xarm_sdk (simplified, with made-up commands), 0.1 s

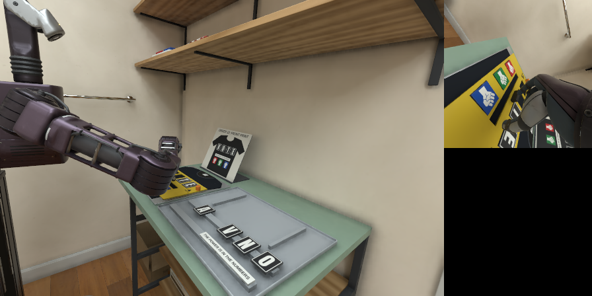R 468 29 874, 38 14 -91, -11 99 10, 38, tips 13 4 104, 12 74 105, 5 37 62, -9 34 56, -18 33 50. Camera 180 -808 1186, 53 82 -21, 84 -53 6
arm.set_servo_cartesian([467.6, 28.6, 873.8, 173.6, 23.1, -176.4])
arm.set_gripper_position(404)
arm.move_thumb(12.8, 4.4, 104.3)
arm.move_index(12.3, 73.9, 105.3)
arm.move_middle(5.5, 36.8, 61.9)
arm.move_ring(-8.6, 33.9, 55.7)
arm.move_little(-18.3, 32.7, 49.7)

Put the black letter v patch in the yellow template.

arm.set_servo_cartesian([476.2, -27.6, 873.4, 174.6, 23.5, -176.5])
arm.set_gripper_position(403)
arm.move_thumb(12.8, 4.7, 104.3)
arm.move_index(12.4, 74.4, 105.3)
arm.move_middle(5.5, 36.9, 61.8)
arm.move_ring(-8.6, 34.0, 55.9)
arm.move_little(-18.1, 32.7, 49.7)
